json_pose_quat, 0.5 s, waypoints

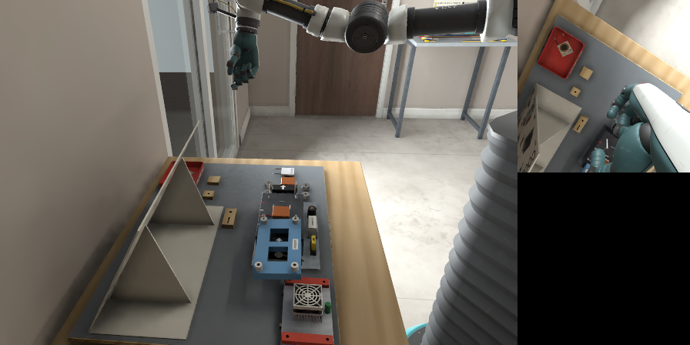R 493 -638 1150, 60 58 -55, -31 -46 -83, 28, tips 16 17 107, 16 76 107, 6 43 74, -10 40 66, -21 39 59. Base. Camera 906 264 1466, -41 -75 -52, -87 49 -2
{"arm": {"position": [0.493, -0.638, 1.150], "rotation": [0.424, -0.829, 0.296, -0.212], "gripper": 0.028, "thumb": [0.016, 0.017, 0.107], "index": [0.016, 0.076, 0.107], "middle": [0.006, 0.043, 0.074], "ring": [-0.010, 0.040, 0.066], "little": [-0.021, 0.039, 0.059]}, "base": [0.000, 0.000, 0.000]}

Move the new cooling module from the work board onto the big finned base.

{"arm": {"position": [0.495, -0.637, 1.148], "rotation": [0.422, -0.830, 0.296, -0.212], "index": [0.016, 0.076, 0.108], "ring": [-0.010, 0.040, 0.065]}, "base": [0.076, 0.096, -0.237]}
